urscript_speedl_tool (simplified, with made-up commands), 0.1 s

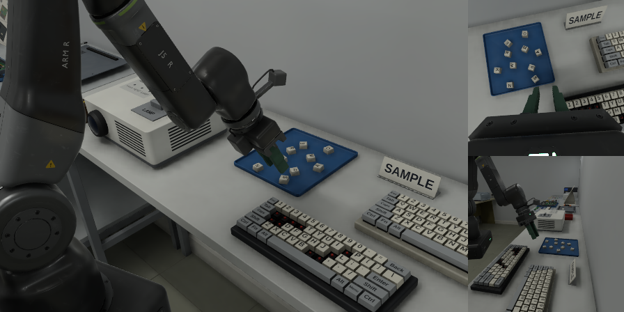R 29 491 772, 38 90 22, 56 -3 -83, 26. Camera 573, -5 52 85, 99 10 0

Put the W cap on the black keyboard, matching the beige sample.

speedl(in_tool([0.101, -0.116, 0.052, -0.12, 0.29, 0.00]), a=5)
rq_move(195)
